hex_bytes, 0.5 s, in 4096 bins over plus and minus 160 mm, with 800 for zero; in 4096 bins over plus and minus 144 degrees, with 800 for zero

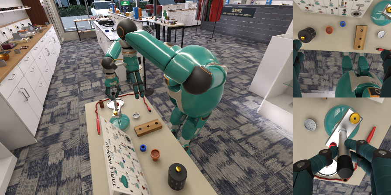R -239 534 773, -1 100 -1, -77 -1 -64, 9, tips 0 -13 145, 12 12 147, -12 14 147. L -73 325 545, 0 100 0, -40 0 92, 126, tips 0 75 145, 12 -74 147, -12 -74 147. Base. Camera 818, -2 58 81, 100 4 0

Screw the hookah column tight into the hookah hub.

8087FF842804800910FFF8008C176A80075979D800755798800800800800800800000800800800800800800800800800800800800
